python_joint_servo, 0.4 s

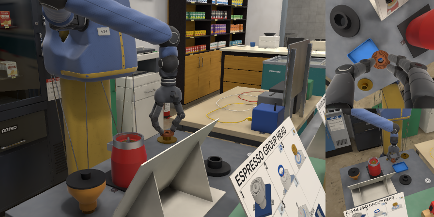R joints 101 33 -117 108 -68 3 -80, 721 -158 157, -1 0 -100, -45 -89 1, 31, tips 0 -23 176, 15 31 178, -15 30 179. Torso joints 733. Base. Camera 1568 -1037 588, -68 68 -28, 71 71 0
arm.servo_j([1.767, 0.578, -2.035, 1.877, -1.192, 0.051, -1.402])
arm.gripper.move(0.031)
arm.move_thumb(0.000, -0.023, 0.176)
arm.move_index(0.015, 0.031, 0.178)
arm.move_middle(-0.015, 0.030, 0.179)
torso.move(0.733)
base.move(0.000, 0.000, 0.000)

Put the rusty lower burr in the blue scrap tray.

arm.servo_j([1.676, 0.458, -2.042, 1.815, -1.137, -0.012, -1.341])
arm.gripper.move(0.017)
arm.move_thumb(0.000, 0.019, 0.151)
arm.move_index(0.015, -0.004, 0.164)
arm.move_middle(-0.015, -0.007, 0.163)
torso.move(0.734)
base.move(0.000, 0.000, 0.001)
